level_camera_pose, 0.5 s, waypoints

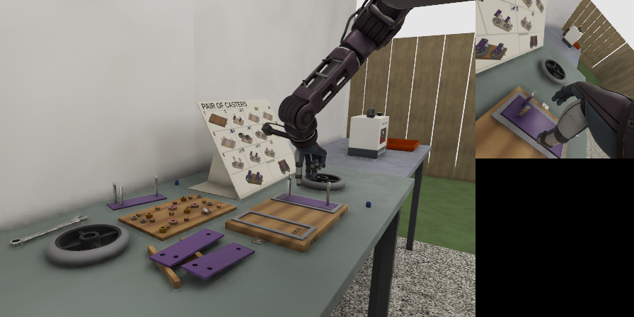R 175 223 818, 1 100 3, 57 -3 82, 60, tips 12 3 105, 20 76 105, 6 76 105, -9 34 56, -18 33 50. Base. Camera 307, 0 21 98, 100 -1 0
R544556455501600503557497582060t500500500i500500500m500500500r500500500l500500500 B500500500

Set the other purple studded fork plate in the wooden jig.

R544549455501600503557497582061i500499500m500499500r500500499
